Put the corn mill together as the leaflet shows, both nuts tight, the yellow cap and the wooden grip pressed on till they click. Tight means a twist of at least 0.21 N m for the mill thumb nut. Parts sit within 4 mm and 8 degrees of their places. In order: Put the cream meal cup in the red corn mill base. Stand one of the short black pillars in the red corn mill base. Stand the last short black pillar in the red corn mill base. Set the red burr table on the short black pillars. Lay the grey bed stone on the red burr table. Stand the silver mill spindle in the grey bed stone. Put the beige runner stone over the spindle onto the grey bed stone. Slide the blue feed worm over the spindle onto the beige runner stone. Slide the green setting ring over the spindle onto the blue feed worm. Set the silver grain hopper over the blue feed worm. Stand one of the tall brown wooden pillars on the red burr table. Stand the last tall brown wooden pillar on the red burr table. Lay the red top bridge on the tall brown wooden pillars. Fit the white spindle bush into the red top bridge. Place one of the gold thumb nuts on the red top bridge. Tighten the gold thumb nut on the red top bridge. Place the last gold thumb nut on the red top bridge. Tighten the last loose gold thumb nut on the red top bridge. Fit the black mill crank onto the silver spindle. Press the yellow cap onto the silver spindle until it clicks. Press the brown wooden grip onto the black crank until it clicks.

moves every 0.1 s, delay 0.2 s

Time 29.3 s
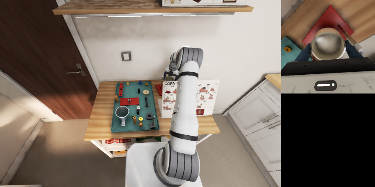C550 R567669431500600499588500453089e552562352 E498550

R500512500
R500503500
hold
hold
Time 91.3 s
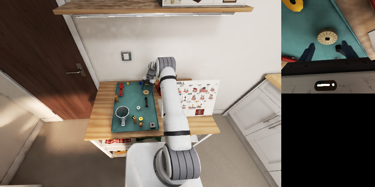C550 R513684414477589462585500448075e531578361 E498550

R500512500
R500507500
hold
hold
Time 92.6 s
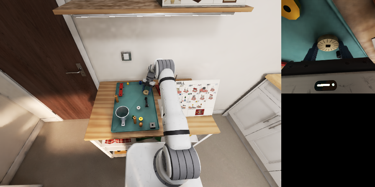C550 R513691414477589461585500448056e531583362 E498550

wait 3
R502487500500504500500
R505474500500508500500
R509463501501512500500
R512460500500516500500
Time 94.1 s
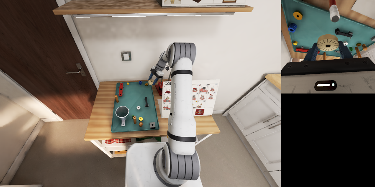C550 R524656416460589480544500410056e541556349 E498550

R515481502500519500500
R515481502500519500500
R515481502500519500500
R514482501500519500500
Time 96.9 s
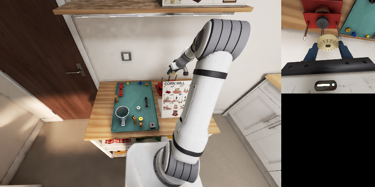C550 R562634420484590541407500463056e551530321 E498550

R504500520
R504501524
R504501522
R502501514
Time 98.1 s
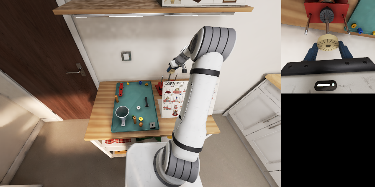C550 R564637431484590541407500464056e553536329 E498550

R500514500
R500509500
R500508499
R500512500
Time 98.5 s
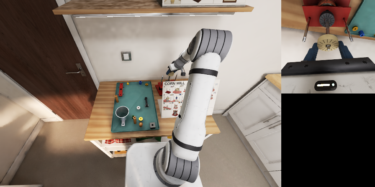C550 R564644430484590541407500464056e554539332 E498550

R500518500
R500522500
R500522499
R500517499
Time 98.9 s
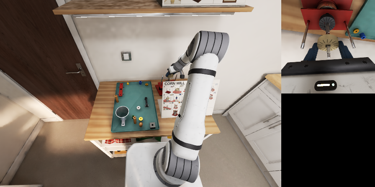C550 R564650431484590541407500464056e554541334 E498550

R500511500
R500507500
R500506500
hold
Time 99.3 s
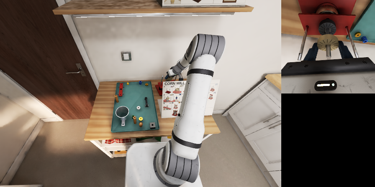C550 R564657431484590541407500464056e555544337 E498550

hold
hold
hold
R500509500
R500518500
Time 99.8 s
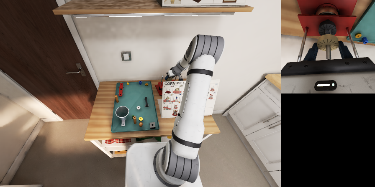C550 R564658431484590541407500464056e555545338 E498550

R500522500
R500519500
R500513499
R500508499500500500515
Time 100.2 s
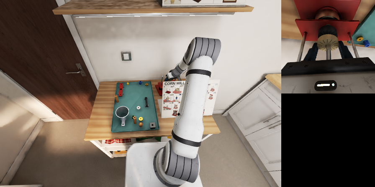C550 R564665431484590541407500464056e556548341 E498550

R500504499500500500513
hold
hold
hold
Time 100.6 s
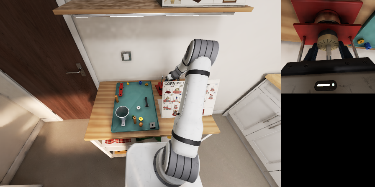C550 R564669431484590541407500464056e556550343 E498550

hold
hold
hold
hold
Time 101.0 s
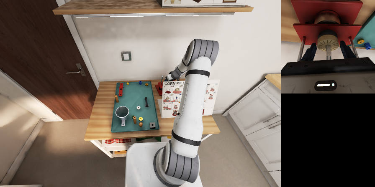C550 R564669430484590541407500464069e556550343 E498550

hold
R500490500
R500479500
R500467500
R500460500
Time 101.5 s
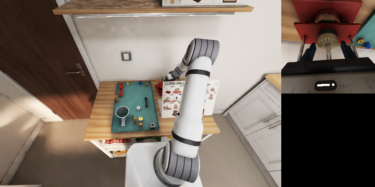C550 R564666430484590541407500464069e556550342 E498550

R500453500
R500449500500500500476
R498447500500499500500
R492453502499497500500
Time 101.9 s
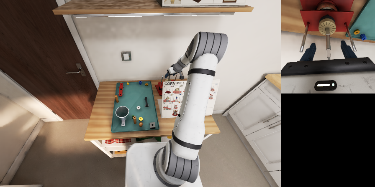C550 R564649431484590541407500464069e554542335 E498550

R476477507500491500500
R461504511500486500500
R455523513500484501500
R455530512500484501500
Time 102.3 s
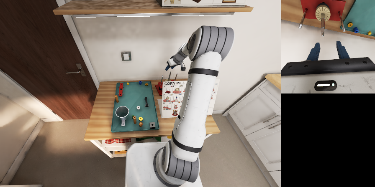C550 R557634433480590540410500456045e551536330 E498550

R456532511501484501500
R457532511501484500500
R457532511501484500500
R457532511500484501500
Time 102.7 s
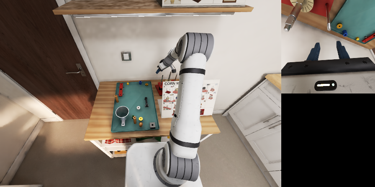C550 R538647437471589534423500436045e546543338 E498550

R457532511500484501500
R458532511501485501500
R458531510501485501500
R458531510501485501500
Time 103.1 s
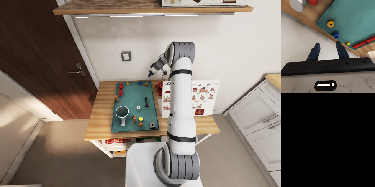C550 R520660442463589526440499420045e540555348 E498550

R462530510501486501500
R467529508500488501500
R477523505500491500500
R487517503501495500500
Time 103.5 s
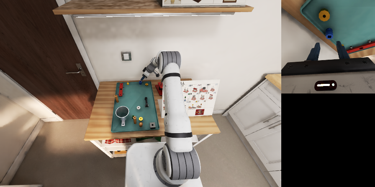C550 R503674446458589519458499409045e533569357 E498550

R495509501
hold
hold
hold
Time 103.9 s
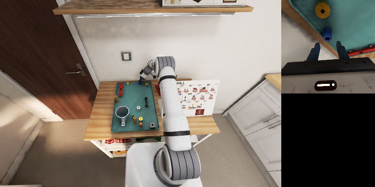C550 R498680448456588516464500407045e530577360 E498550

R500508500
R500515500
R500517500
R500513500
R500507500
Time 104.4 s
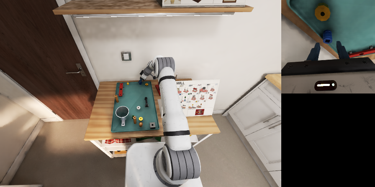C550 R498683448456588516464500407045e530579361 E498550

hold
hold
R500500500500499500460
R500500500500499500460
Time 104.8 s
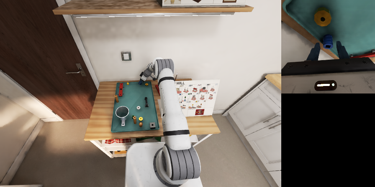C550 R498687448456588517464500407045e530582362 E498550

R500500500500500500460
R500499500500500500460
R500499499500500500465
hold
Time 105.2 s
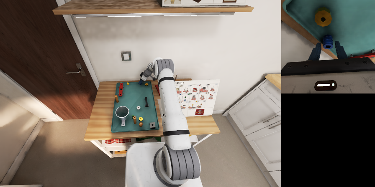C550 R498687448456588516465500406035e530582362 E498550

hold
hold
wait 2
R501490500
R503479499500501500500
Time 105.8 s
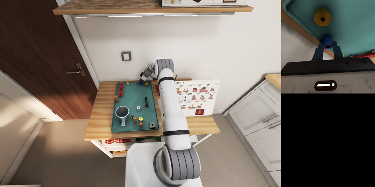C550 R498687448456588516465500406025e530582362 E498550

R510469497500503500500
R519463493500505500500
R528460490500508500500
R535460488499510500500
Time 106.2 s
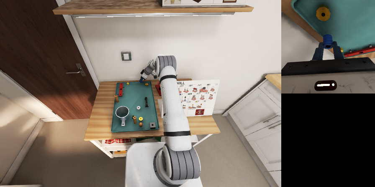C550 R501678447457588518462500408025e531576360 E498550

R538461487499511500500
R538462487499510500500
R538462487500510500500
R538462487500511500500
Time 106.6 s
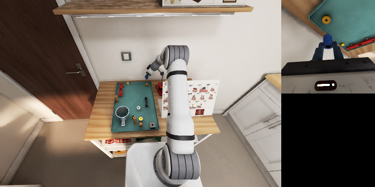C550 R516661442460588524449499414025e537560352 E498550

R538462487500511500500
R538462487499511500500
R540463487499511500500
R542466486500511499500
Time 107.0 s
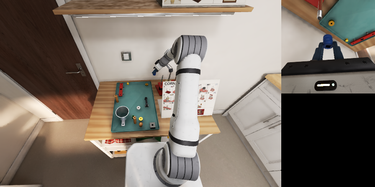C550 R532645437463588530436500423025e544546341 E498550

R544470484500512499500
R546475484500513500500
R546483484500513500500
R543491486500512500500
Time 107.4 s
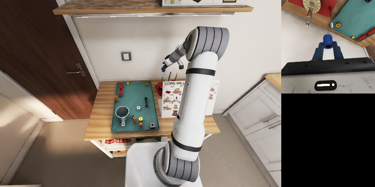C550 R550631430470588536424500435025e549537331 E498550

R531501490499509500500
R518507494499505500500
R508507497
R502503499500501499500
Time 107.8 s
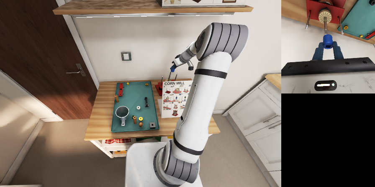C550 R565629425475588539415499448025e555533324 E498550

hold
hold
R495500509
R491501517
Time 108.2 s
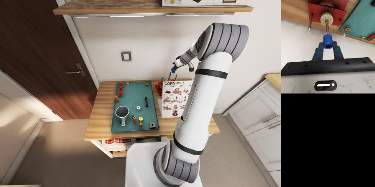C550 R567630425476589540414500449025e555533324 E498550

R491503516500501500500
R495502509
R499502503
R500502501
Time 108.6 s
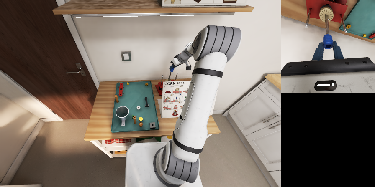C550 R564631430476589539414499450025e555535327 E498550

R500503500
R500504499
R500510499
R500515500
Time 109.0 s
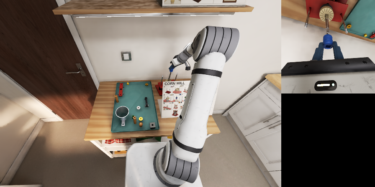C550 R563632431476589540414500450025e554536328 E498550

R500518500
R500517500
R500513499
R500509500
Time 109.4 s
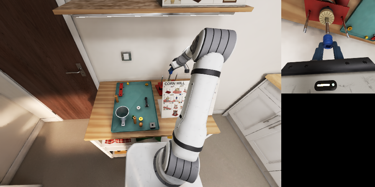C550 R563638430476589540414499450025e555538330 E498550

R500511500
R500516500
R500522499
R500524499
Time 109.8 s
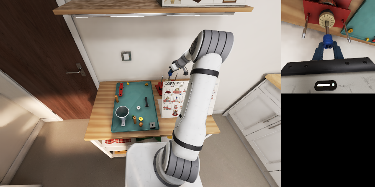C550 R563644431476589540413499450025e556540333 E498550

R500519500
R500512500
R500507500
R500506499
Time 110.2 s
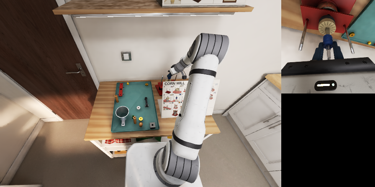C550 R563652431476589540414500450025e557543336 E498550

R500504500
hold
hold
hold
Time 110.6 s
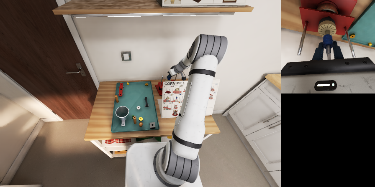C550 R563655431476589540413500450025e557545337 E498550

R500508499
R500517499
R500518500
R500512500500500500514
hold
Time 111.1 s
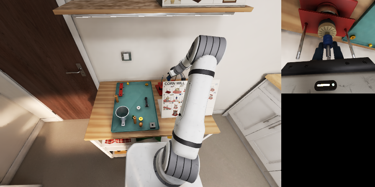C550 R563658430476589540414499450025e557546339 E498550

R500501500
hold
R500500500
hold
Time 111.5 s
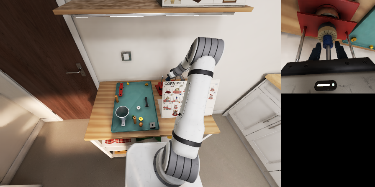C550 R563661431476589540413499450039e558548340 E498550

hold
hold
R500490500
R500478500
R500465499
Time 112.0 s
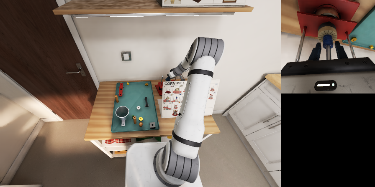C550 R563661431476589540414499450039e558548340 E498550

R500458499
R500450500
R498447498500498500495
R490452491500493500500
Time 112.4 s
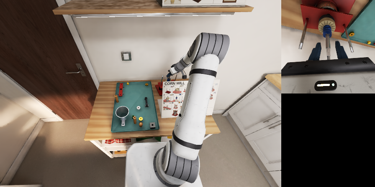C550 R563648430476589540413500450039e556542334 E498550

R482461483499488500500
R476476477499484499500
R474488475499481499500
R473494474499480500500
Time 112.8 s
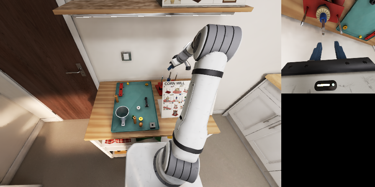C550 R560628427473589537418500442034e553533326 E498550

R474495474499480500500
R474495473499481499500
R473496473499481499500
R474496474499481499500
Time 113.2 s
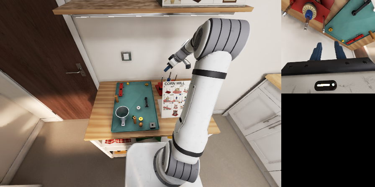C550 R548624416465589528438500422034e549529319 E498550

R474496474498481499500
R474496473499481499500
R474499473499480499500
R475505473499480499500
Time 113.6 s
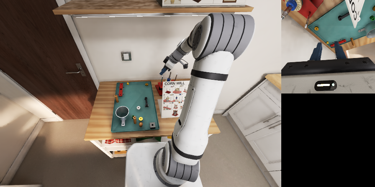C550 R537623405460590516461500408034e545526315 E498550

R475511474499481499500
R475514474500481499500
R475515473500481499500
R475516473500481499500
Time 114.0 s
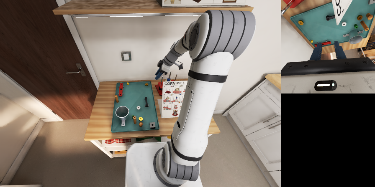C550 R527625393459591504489499401034e542524312 E498550

R475518474500481499500
R476520474500481499500
R476521474500481499500
R476522474500481499500
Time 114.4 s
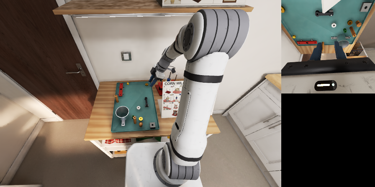C550 R516631382461592493517500402034e537523311 E498550

R476523474500481499500
R476523474500481499500
R476523474500481499500
R476523474501481499500
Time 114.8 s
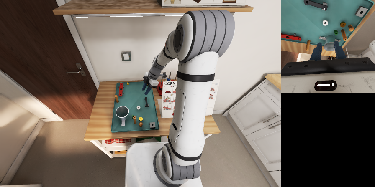C550 R506641371466592483544500410034e532524313 E498550

R476523474501481499500
R476523474501481499500
R477525475501481499500
R479533477501483499500
